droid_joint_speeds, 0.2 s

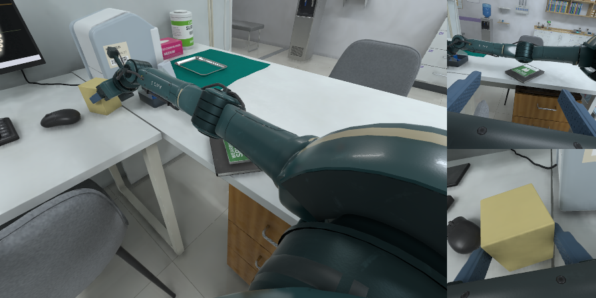R joints 77 21 -54 27 -102 35 -24, 816 -283 849, 84 24 -49, 27 -96 -1, 78. L joints 30 38 -10 132 -70 62 -32, 341 63 1000, 5 -100 -7, -99 -4 -11, 110. Torso joints 222. Camera 87 -63 1160, 52 -57 -64, -74 -67 0

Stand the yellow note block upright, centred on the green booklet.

[0.00, 0.00, 0.00, 0.00, 0.00, 0.00, 0.00, 0.42, 0.00, 0.00, 0.00, 0.00, 0.00, 0.00, 0.00, 0.00, 0.000]
